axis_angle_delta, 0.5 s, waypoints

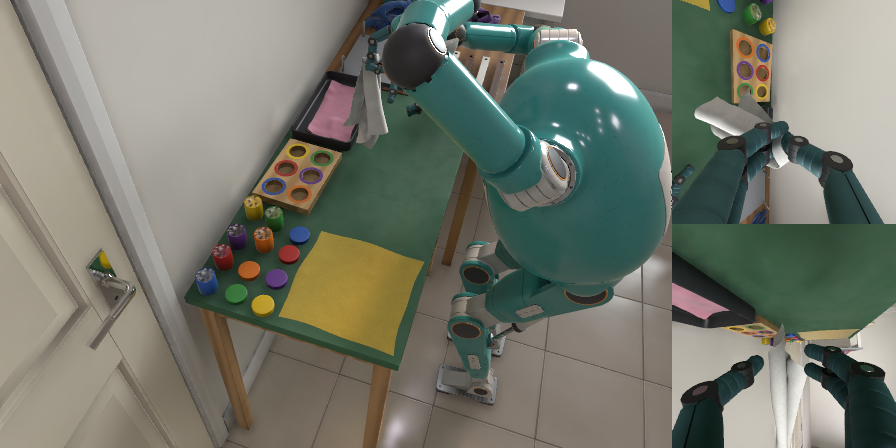R 396 -161 120, 32 83 -45, -94 33 -6, 44, tips 0 -31 146, 12 30 147, -12 30 146. L 444 -3 332, 71 0 -71, 71 0 71, 0, tips 0 1 143, 12 -3 146, -12 -5 147. Base. Camera 181 1010 1009, 21 -62 -76, -94 -33 1

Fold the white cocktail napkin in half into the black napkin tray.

right position: -0.2 1.2 -1.5; rotation: 0.99 0.14 -0.05 7.7; gripper: 4.5; thumb: 0.0 0.0 0.0; index: 0.0 0.0 0.0; middle: 0.0 0.1 0.0
left position: 0.0 0.0 0.0; rotation: 0.99 -0.03 -0.14 0.1; thumb: 0.0 -2.7 -2.0; index: 0.0 2.4 -1.4; middle: 0.0 2.8 -1.7
base: 0.0 0.0 0.0
